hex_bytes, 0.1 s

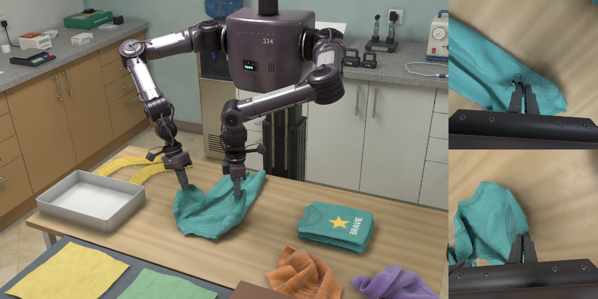R -182 908 1426, 25 93 -28, -62 38 68, 3. L -4 891 1357, 0 100 -1, 13 -1 -99, 5. Base. Camera 985, -2 47 88, 100 5 0

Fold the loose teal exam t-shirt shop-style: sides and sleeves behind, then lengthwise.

800800800800800800F8A86B8187E27FE7FC895F5D800800800
